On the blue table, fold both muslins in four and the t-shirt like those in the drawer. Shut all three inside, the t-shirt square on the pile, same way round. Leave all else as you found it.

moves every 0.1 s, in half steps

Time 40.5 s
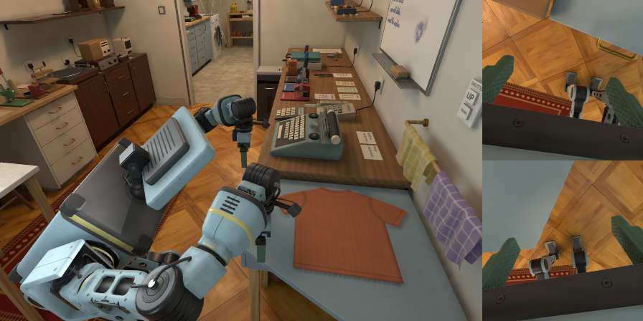C533 R506653382500600500493500400110e460624325 L496651487500600500493500400110e453632541

hold
E490494
E466480
E433460
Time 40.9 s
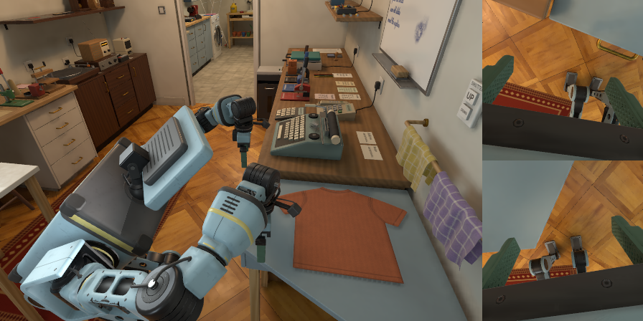C533 R506653382500600500493500400110e460624325 L496651487500600500493500400110e453632541

E401441
E381429
E377427
E391435
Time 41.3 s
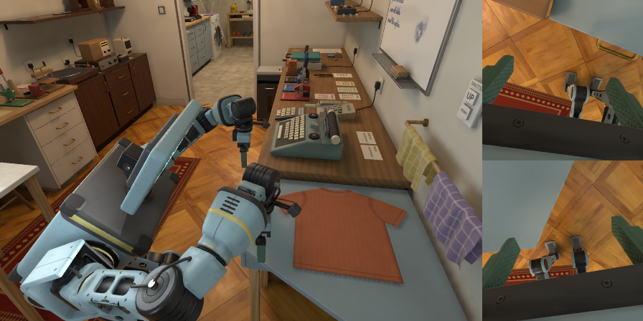C533 R506653382500600500493500400110e460624325 L496651487500600500493500400110e453632541

E420452
hold
hold
hold
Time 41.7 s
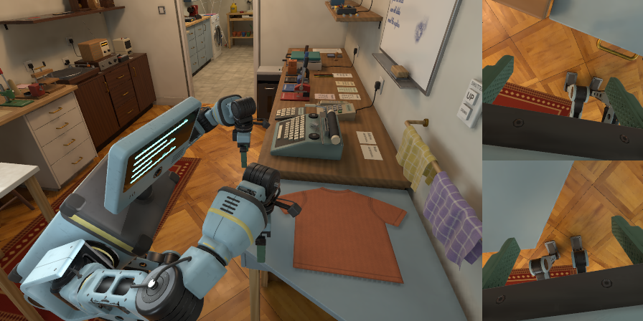C533 R506653382500600500493500400110e460624325 L496651487500600500493500400110e453632541

hold
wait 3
R500498500 L500498500
R500492500e503502501 L500492500e497492499
R498484501e505502502 L498484501e496482500
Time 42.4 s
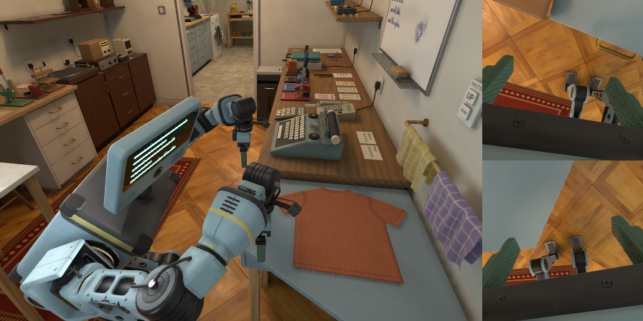C533 R506653382500600500493500400110e460624325 L496650487500600500493500400110e453631540

R498476501e504496505 L497476499e495474498
R498468501e501486506 L497470499e493468499
R499462498e499480507 L500462500e492462497
R500454500499500498500e497472508 L500454500499500498500e493458494
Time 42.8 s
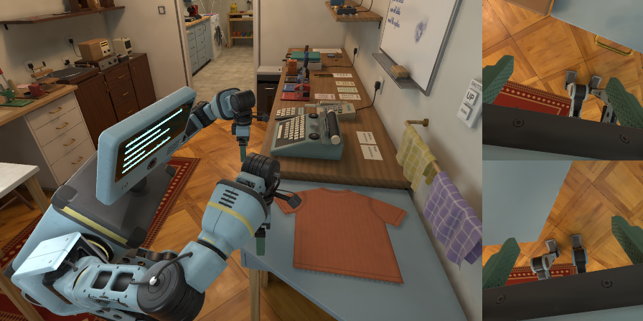C533 R505645382500600500493500400110e461621327 L496643487500600500493500400110e452624540

R498450501e497470512 L498448501e497458493
R498452501e496466511 L498452501e495458493
R500458500e495468509 L500460500e496460495
R502460499e495466509 L500460500e496458495
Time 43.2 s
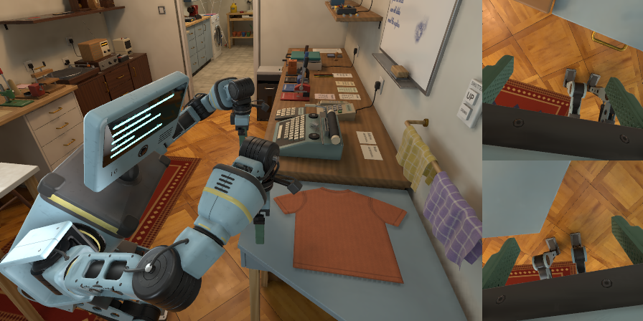C533 R505635382500600500493500400110e460613330 L495632487501600499493499400110e451614539

R500458500e492462508 L500458500e493454494
R500466500e493468505 L500464500e494462496
R500466500e494470507 L500466500e496464495
R500466500e494470507 L502466499e498464495
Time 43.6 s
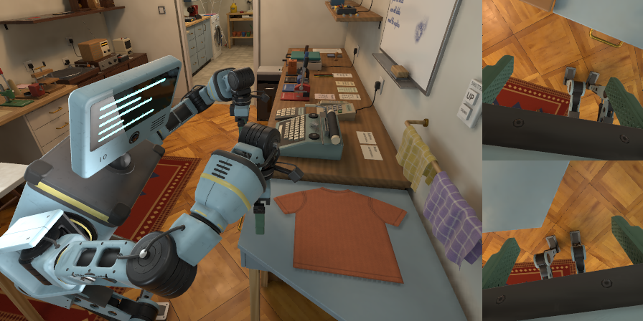C533 R505626382500600500493500400110e458606331 L495624487501600499493500400110e449605538

R500466500e493468505 L500466500e497466497
R500462500e492460506 L500462500e495462498
R500456500e492456506 L500458500e496456495
R502458499e492458508 L500458500e496456495
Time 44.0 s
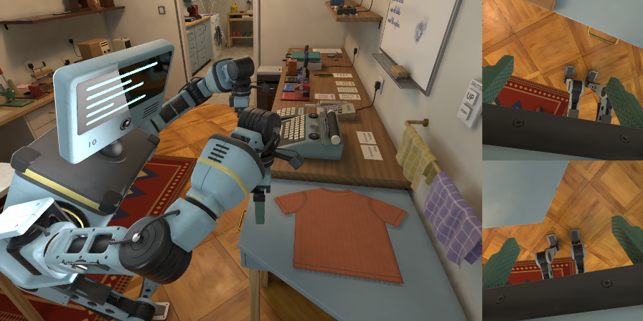C533 R505617382500600500493500400110e457597333 L495615487501600499493499400110e449597537

R503458501e492456508 L502456499e496454495
R501456502e492456506 L502456499e496456495
R500456500e493456505 L500458500e496456495
R502458499e493456505 L500458500e494456496
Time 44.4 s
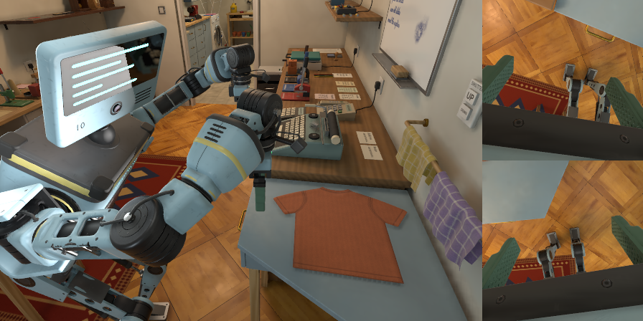C533 R505607382500600500493500400110e455587335 L496605487501600499493499400110e448587536

R502458499e493458505 L501458502e496456495
R500458500e493458505 L501458502e496458495
R500462500e495462504 L500462500e496460495
R500462500e495462504 L499462498e498462496
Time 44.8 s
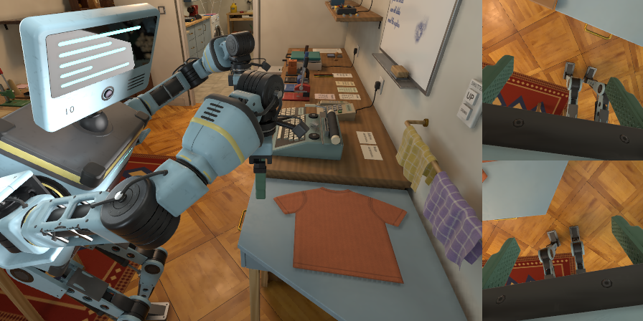C533 R505598382500600500493500400110e454578336 L496596487501600499493499400110e447577535

R500458500e493458505 L502458499e498458495
R500460500e493460505 L502460499e496458495
R500466500e495466504 L500464500e497464497
R500464500e495464504 L500464500e497464497
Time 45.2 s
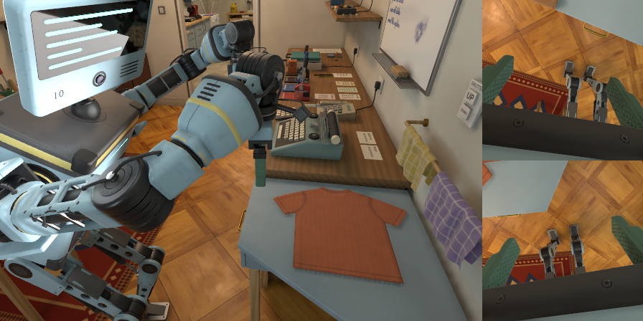C533 R505590382500600500493500400110e453569337 L496587487501600499493499400110e446569534

R502462499e495460504 L500462500e497462497
R502460499e494460507 L500462500e497460497
R500462500e493460505 L501462502e497460497
R498470501e495464502 L501470502e497464497
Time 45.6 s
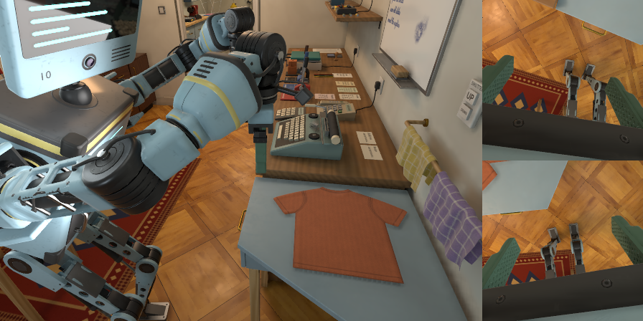C533 R505581382500600500493500400110e452560339 L496579487501600499493499400110e445560533

R501480502e495472502 L500478500e497470499
R503486501e497482503 L502488499e499480498
R502496499501500502500 L502494499501500502500
L500500500
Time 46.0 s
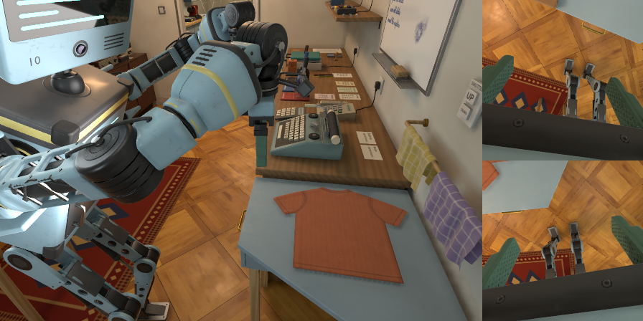C533 R506579382500600500493500400110e451557339 L496576487500600500493500400110e445556533

hold
hold
hold
hold
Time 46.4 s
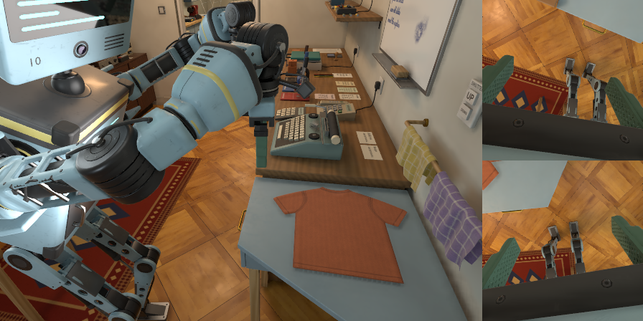C533 R506579382499600500493500400110e451557339 L496576487500600500493500400110e445556533

L500500500 E512511
E537532
E563554
E575564
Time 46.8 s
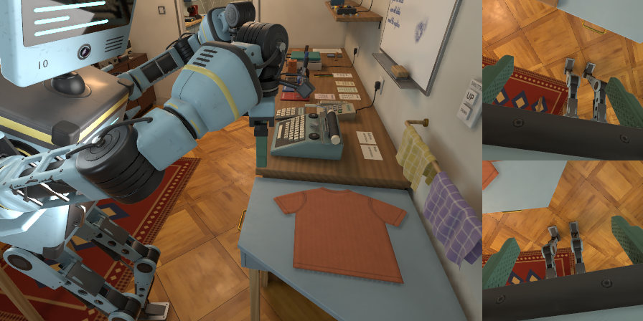C533 R506579382499600500493500400110e451557339 L496576487500600500493500400110e445556533

E564555
hold
hold
hold
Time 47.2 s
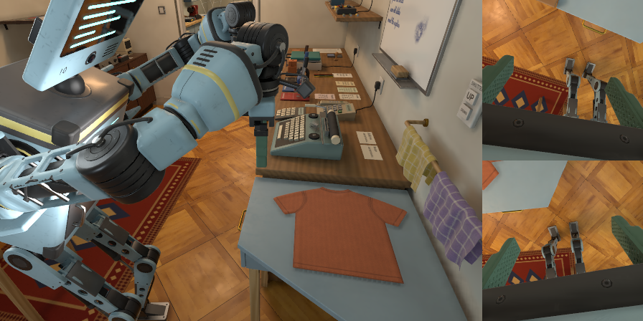C533 R506579382499600500493500400110e451557339 L496576487500600500493500400110e445556533

hold
hold
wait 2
L496510496502506496500e493498508
L490522493502512494500e483494517
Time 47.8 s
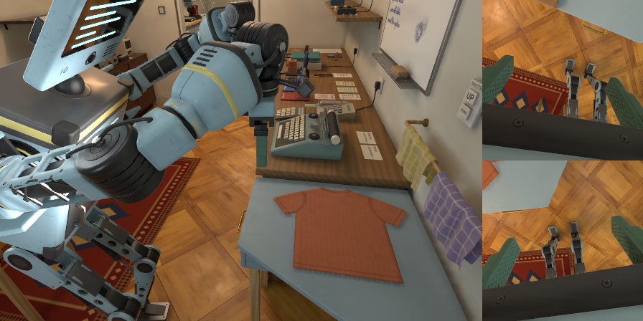C533 R506578382499600500493500400110e451556339 L496577487501600500491500400110e444555534

L481534489501516492500e477494523
L477546485503522490490e478502525
L477554481503526488500e482512525
L475558482503526488500
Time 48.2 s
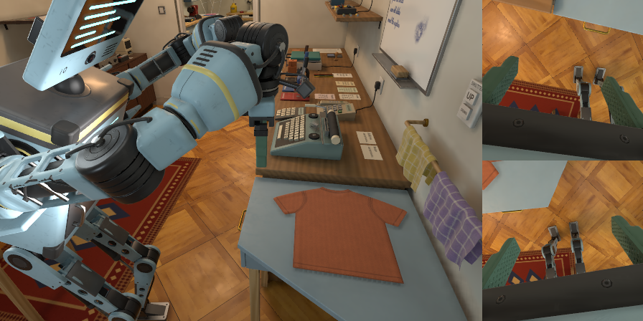C533 R506578382499600500493500400110e451557339 L491587484509600502476504403100e440556539

L475558482503528486500
L477560481503528486491
L477560479503528488500
L479558479505526488500
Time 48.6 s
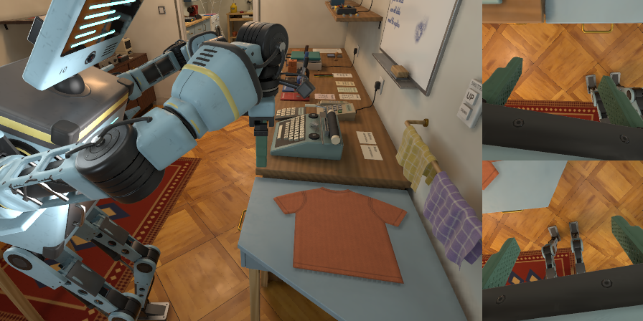C533 R506578382499600500493500400110e451556339 L486600480520598502456511411091e437562544

L481560481505526486500
L481560481503528488492e491520513
L483562481503528488500
L485560481503528486500
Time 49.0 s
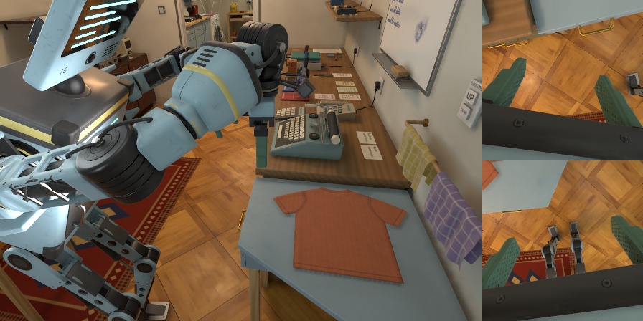C533 R506578382499600500493500400110e451557339 L482614475531595500440519422083e436567546

L487562481503528486500
L489562481505526488491
L491562481505526488500
L493564478503528486500e502526500
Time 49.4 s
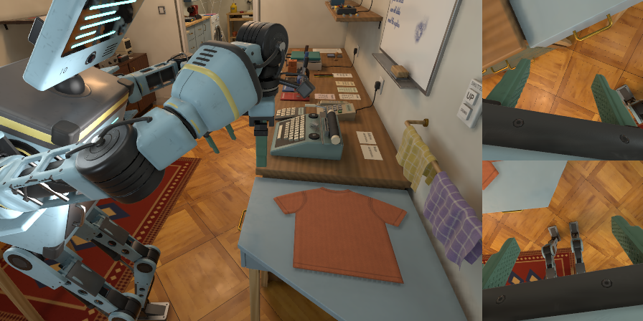C533 R506578382499600500493500400110e451557339 L479628471540592496428529437074e436574547

L497564480503528486500
L499562482505526486492
L499564482509522483500
L501564482511520479500
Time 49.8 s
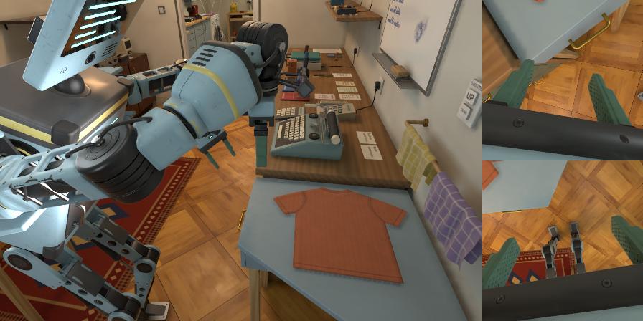C533 R506578382499600500493500400110e451556339 L479640467548588492421538451066e438581546

L503564482513520477500
L503564482513518477491e521538479
L503564484513516479500
L503564484513518479500
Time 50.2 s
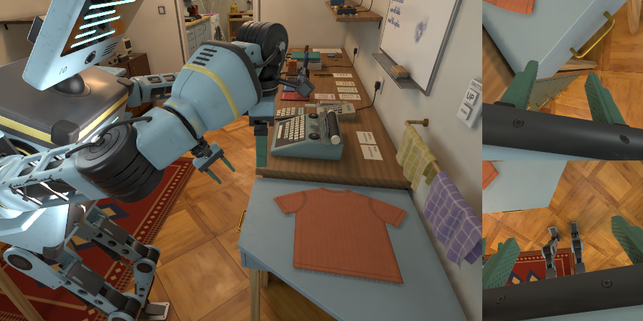C533 R506578382500600500493500400110e451556339 L480656463562578492424557469057e442590540

L501566484513518477500
L501566482513518477492e514550469
L503566482513518479500e514546467
L503566484513518479500e508548467
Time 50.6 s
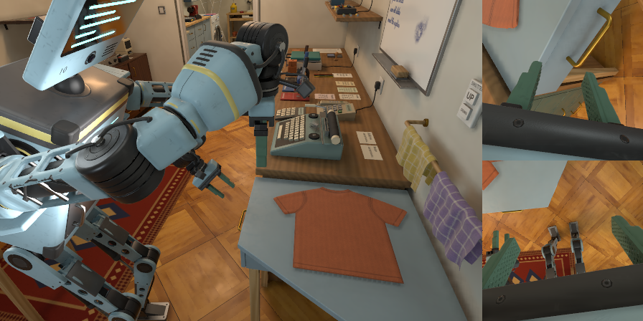C533 R506578382499600500493500400110e451556339 L481671459573568490432571486049e445602534

L501568484513518477500e504552468
L501566484513518477493e504550466
L501564484513516479500e496552470
L501556486511516483500e483556481
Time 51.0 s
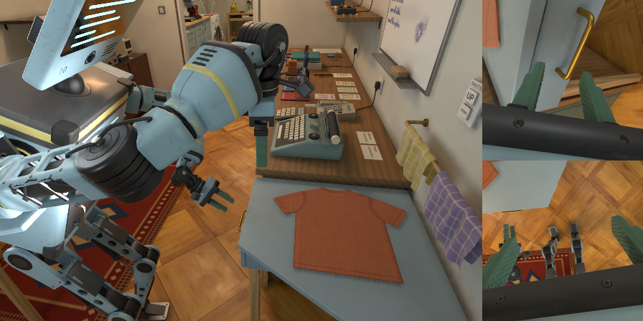C533 R506578382499600500493500400110e451556339 L481686455582556486444583502042e446613526

L499546488509512485500
L499534492505508490500
L502518496504506494500
L500506500502502498497
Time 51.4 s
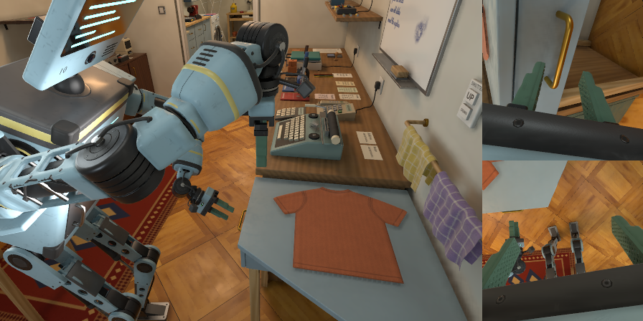C533 R506578382499600500493500400110e451556339 L481694453585550483451587510042e443620524

L500500500500500500497
hold
hold
hold
L506502500
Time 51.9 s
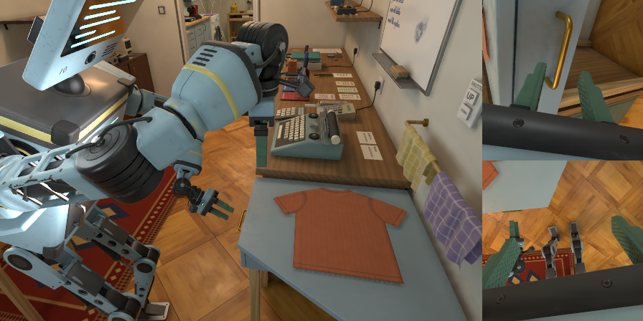C533 R506578382499600500493500400110e451556339 L481694453585550483451587510039e443620523

L512504499
L518508497
L524512496
L526514496
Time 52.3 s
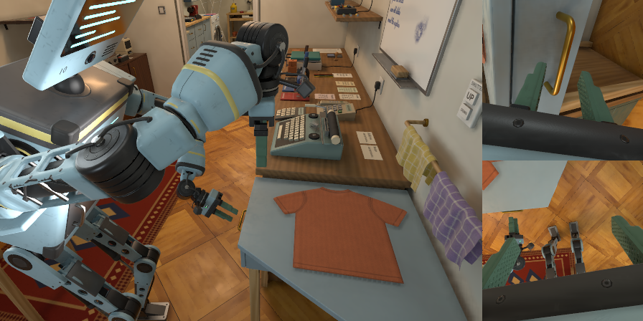C533 R506578382499600500493500400110e451556339 L486696453585550483451587510039e444621522

L526512496
L526512496
L526512496
L520510497
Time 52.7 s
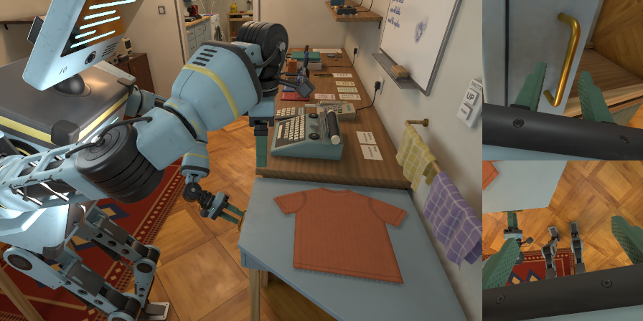C533 R506578382499600500493500400110e451556339 L492699452585549483451587510039e445622520

L512506497
L506504500e506496494
hold
hold
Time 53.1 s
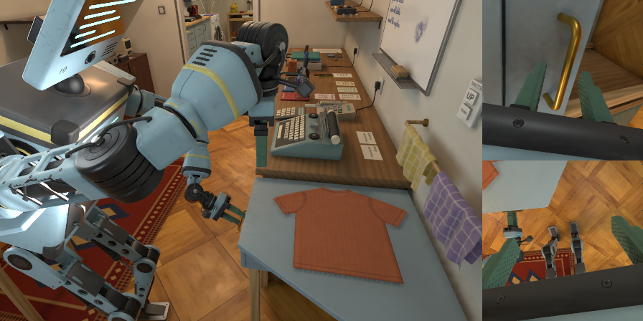C533 R506578382499600500493500400110e451556339 L493699452585550483451587510039e446621519

hold
L500498500500500500461
hold
hold
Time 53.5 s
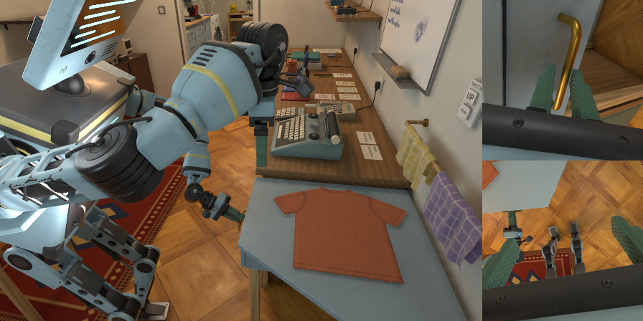C533 R506578382499600500493500400110e451556339 L493699452585550483451587510013e446621519

hold
hold
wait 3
L494496500
L484496503
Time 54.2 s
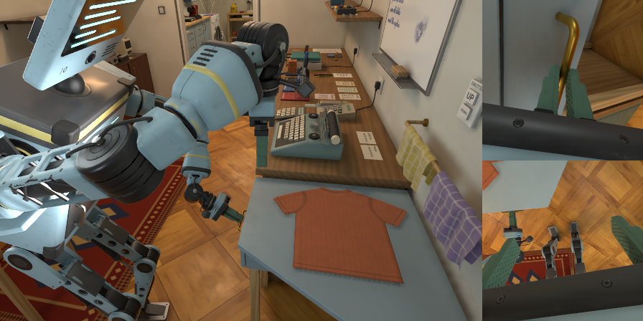C533 R506578382499600500493500400110e451556339 L492700452585550483451586509009e445621519

L472496504
L462496506
L454496509
L452496509
